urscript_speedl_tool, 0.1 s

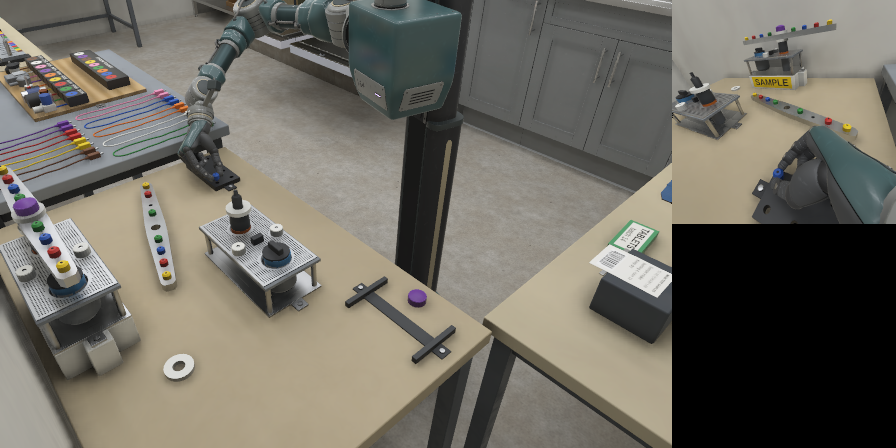R -300 623 1027, 54 71 -46, -65 1 -76, 4, tips 16 33 124, 16 59 125, 7 45 63, -10 43 56, -22 42 51. Base. Camera 1458, -1 60 80, 100 1 0

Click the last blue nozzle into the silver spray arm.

speedl(in_tool([-0.017, -0.001, 0.015, 0.00, 0.00, 0.00]), a=5)
rq_move(254)
set_thumb([0.000, 0.000, 0.000])
set_index([0.000, 0.000, 0.000])
set_middle([0.000, 0.000, 0.000])
set_ring([0.000, 0.000, 0.000])
set_little([0.000, 0.000, 0.000])
set_base([0.000, 0.000, 0.00])
